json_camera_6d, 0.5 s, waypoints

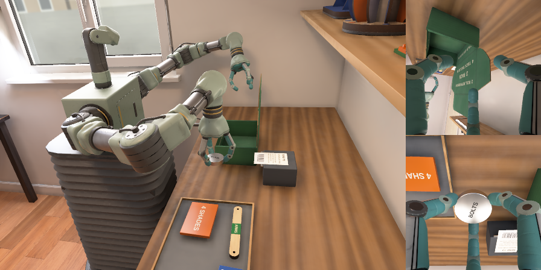R 40 72 912, 7 89 46, 68 -38 63, 50, tips 0 -34 146, 29 16 146, -28 17 146. L 198 -232 1322, 20 96 -21, 73 0 68, 68, tips 0 42 146, 36 -21 146, -36 -21 146. Base. Camera 622, -7 -89 -46
{"right": {"position": [0.040, 0.072, 0.912], "rotation": [-0.733, -0.263, 0.627, 0.676, -0.379, 0.632], "gripper": 0.050, "thumb": [0.000, -0.034, 0.146], "index": [0.029, 0.016, 0.146], "middle": [-0.028, 0.017, 0.146]}, "left": {"position": [0.198, -0.232, 1.322], "rotation": [-0.653, 0.290, 0.700, 0.731, 0.000, 0.682], "gripper": 0.068, "thumb": [0.000, 0.042, 0.146], "index": [0.036, -0.021, 0.146], "middle": [-0.036, -0.021, 0.146]}, "base": [0.000, 0.000, 0.000]}

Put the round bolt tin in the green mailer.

{"right": {"position": [0.079, 0.011, 1.025], "rotation": [-0.734, -0.263, 0.626, 0.675, -0.384, 0.630], "gripper": 0.036, "thumb": [0.000, -0.011, 0.138], "index": [0.003, 0.001, 0.134], "middle": [-0.002, -0.001, 0.133]}, "left": {"position": [0.197, -0.232, 1.322], "rotation": [-0.652, 0.291, 0.700, 0.731, 0.000, 0.682], "gripper": 0.068, "thumb": [0.000, 0.042, 0.146], "index": [0.036, -0.021, 0.146], "middle": [-0.036, -0.021, 0.146]}, "base": [0.000, 0.000, 0.000]}
